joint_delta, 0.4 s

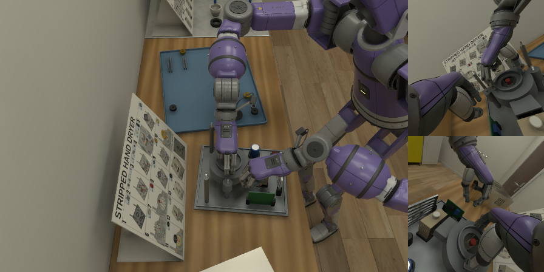R joints 121 31 -101 91 92 -42 -2, 558 5 109, 1 0 -100, 47 88 1, 74, tips 15 3 125, 24 92 126, 6 92 125, -10 43 56. L joints 93 55 -71 122 37 -59 54, 548 121 133, 24 -9 -97, -91 33 -26, 12, tips 15 -33 124, 23 -60 125, 6 -60 126, -10 -40 66. Torso joints 393. Base. Camera 905 560 1027, -27 -57 -78, -90 44 -1

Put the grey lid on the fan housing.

R499500500500501500497515t500490500i500508500m500509500r500499504 L500500500500500500500499t500500500i500500501m500501499r500500500 B500500500
